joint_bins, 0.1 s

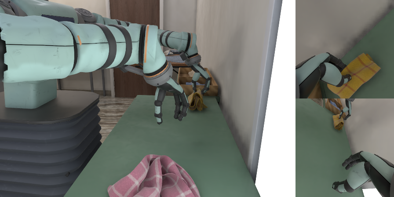R joints 63 68 -58 122 85 -67 43, 460 -146 89, -4 -4 -100, 70 71 -6, 46, tips 13 10 104, 18 69 105, 3 69 105. L joints 68 62 -62 98 89 -81 77, 549 222 56, -26 -7 -96, -97 1 26, 3, tips 13 -34 103, 18 -49 104, 3 -51 104. Torso joints 225. Base. Camera 489 -668 297, -15 95 -29, 99 15 -1

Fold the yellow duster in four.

128 128 128 128 128 128 128 145 128 128 128 128 128 128 128 128 128 129 127 127 124 134 125 126 0 128 128 128 128 128 128 128 128 128 128 128 128 128
